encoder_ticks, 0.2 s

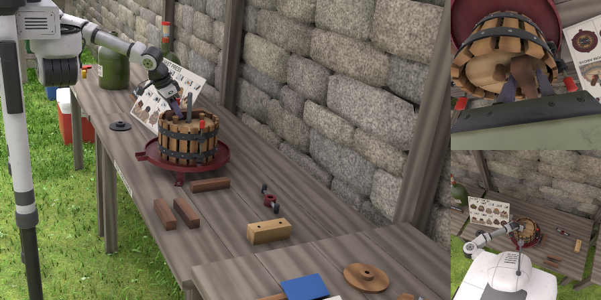R joints -92 101 101 128 106 54 138, 664 184 196, 44 -1 -90, 1 100 0, 40. Torso joints 669. Base. Camera 61 -1405 794, 42 82 -40, 90 -42 7
1001,3201,3200,3508,3248,2659,3615,40,669,0,0,2048

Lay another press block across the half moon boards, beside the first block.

983,3217,3178,3524,3224,2663,3622,40,669,0,0,2048
